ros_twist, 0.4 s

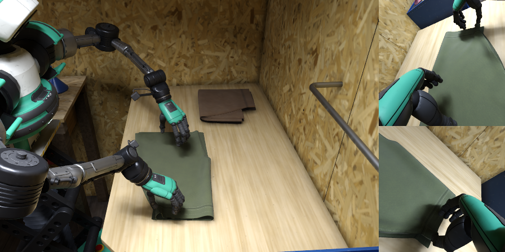R 444 -169 50, -3 0 -100, 100 5 -3, 41, tips 15 19 124, 21 73 126, 4 76 125, -13 74 122, -27 76 109. L 462 125 98, -4 6 -100, -64 76 7, 85, tips 15 3 125, 21 -97 126, 4 -97 126, -12 -97 122, -28 -98 106. Base. Camera 505 -848 773, 2 84 -54, 100 -4 -2

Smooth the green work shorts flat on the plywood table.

right_twist: {linear: {x: 0.016, y: -0.007, z: 0.000}, angular: {x: 0.00, y: -0.01, z: 0.11}}
right_gripper: {position: 0.027}
right_thumb: {thumb_x: 0.000, thumb_y: 0.012, thumb_z: 0.000}
right_index: {index_x: 0.000, index_y: -0.013, index_z: 0.000}
right_middle: {middle_x: 0.000, middle_y: -0.016, middle_z: 0.000}
right_ring: {ring_x: 0.000, ring_y: -0.014, ring_z: 0.000}
right_little: {little_x: 0.000, little_y: -0.013, little_z: 0.000}
left_twist: {linear: {x: 0.000, y: 0.000, z: 0.000}, angular: {x: 0.00, y: 0.00, z: 0.00}}
left_gripper: {position: 0.086}
left_thumb: {thumb_x: 0.000, thumb_y: 0.000, thumb_z: 0.000}
left_index: {index_x: 0.000, index_y: 0.000, index_z: 0.000}
left_middle: {middle_x: 0.000, middle_y: 0.000, middle_z: 0.000}
left_ring: {ring_x: 0.000, ring_y: 0.000, ring_z: 0.000}
left_little: {little_x: 0.000, little_y: 0.000, little_z: 0.000}
cmd_vel: {linear: {x: 0.000, y: 0.000}, angular: {z: 0.000}}
